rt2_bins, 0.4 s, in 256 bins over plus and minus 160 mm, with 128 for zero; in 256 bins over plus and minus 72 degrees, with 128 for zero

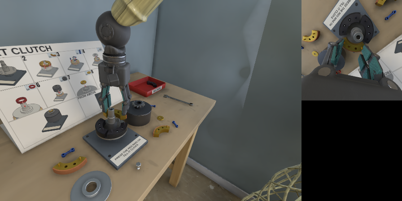R 822 -337 109, 0 0 -100, 95 -31 0, 53. Camera 804 76 375, -20 -84 -50, -98 18 10

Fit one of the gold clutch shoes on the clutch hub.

0 128 127 124 128 128 129 154
